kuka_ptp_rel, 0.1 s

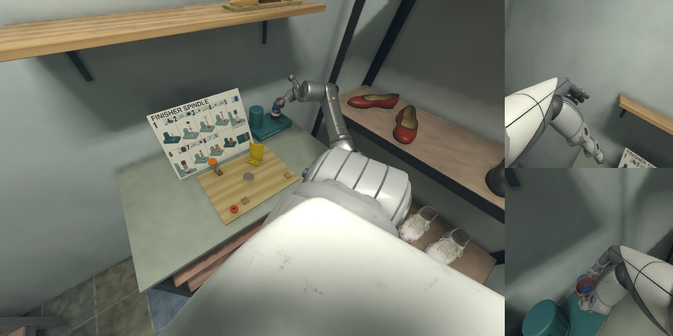R joints -4 47 50 79 -139 58 -127, 488 -818 201, 70 9 -71, 12 -99 -1, 26, tips 14 21 134, 17 78 135, 7 49 68, -11 46 60. L joints 58 50 0 140 -128 96 -73, 505 106 561, 48 -77 -43, -88 -42 -23, 104, tips 9 10 133, 25 -112 135, 6 -113 135, -11 -113 131. Torso joints 819. Base. Head -53 50. Camera 100 -63 673, 38 -51 -77, -80 -60 0

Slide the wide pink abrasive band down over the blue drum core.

R: PTP_REL {A1 2.14, A2 1.13, A3 -0.86, A4 -3.11, A5 -0.85, A6 -0.93, A7 0.14}
R: GRIP(10.7)
